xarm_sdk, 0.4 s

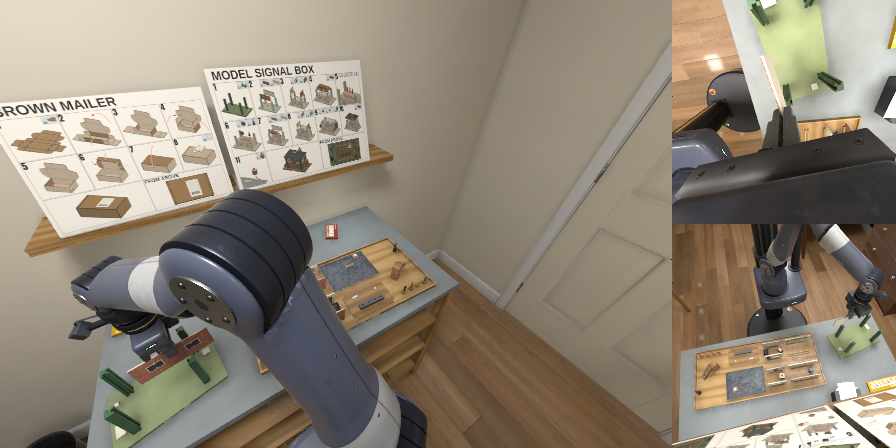R 414 290 213, 1 -1 -100, 99 15 0, 3. Base. Camera 16 111 755, 68 -39 -62, -50 -87 0
arm.set_servo_cartesian([414.4, 290.3, 213.2, 179.8, 0.8, 98.8])
arm.set_gripper_position(22)
base.move(0.0, 0.0, 0.0)

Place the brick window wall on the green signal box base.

arm.set_servo_cartesian([399.9, 350.9, 212.7, 179.9, 0.7, 101.0])
arm.set_gripper_position(0)
